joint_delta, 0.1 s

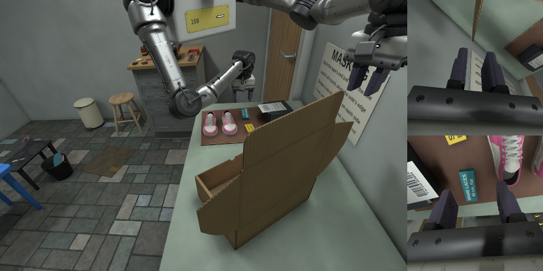R joints 31 6 -87 115 33 -108 134, 207 76 143, 0 0 -100, -59 -81 0, 58. L joints 76 -6 -55 42 52 -103 -56, 664 -21 367, 0 0 -100, -99 10 0, 24. Torso joints 685. Base. Camera 796 -522 564, -68 42 -60, 58 81 -9

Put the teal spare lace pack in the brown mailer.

R468425480449469488549500 L499500502498500506498500 B500500500
